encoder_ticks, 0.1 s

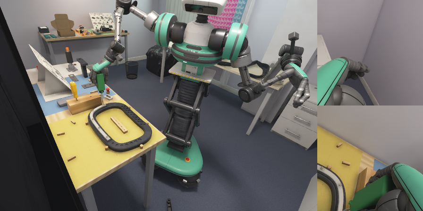R joints -4 117 -19 128 49 -51 100, 402 -421 201, 1 -3 -100, 80 -60 3, 37, tips 12 26 126, 21 77 127, 4 78 127, -13 85 122, -28 86 109. L joints 4 27 48 140 48 -93 64, 395 409 397, 64 -49 -59, -61 -80 0, 96, tips 15 12 123, 21 -106 124, 4 -106 125, -13 -107 122, -28 -104 102. Torso joints 322. Base. Camera 1053 217 656, -76 -31 -56, -43 90 8
2001,3376,1836,3504,2601,1466,3189,37,12,26,126,21,77,127,4,78,127,-13,85,122,-28,86,109,2088,2355,2596,3637,2594,992,2775,96,15,12,123,21,-106,124,4,-106,125,-13,-107,122,-28,-104,102,322,0,0,2048

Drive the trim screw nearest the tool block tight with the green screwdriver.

1989,3365,1834,3498,2590,1468,3192,22,15,51,119,21,66,125,4,67,126,-13,85,122,-28,87,109,2091,2358,2590,3638,2591,991,2780,96,15,12,123,21,-106,124,4,-106,125,-13,-107,122,-28,-104,102,322,0,0,2048
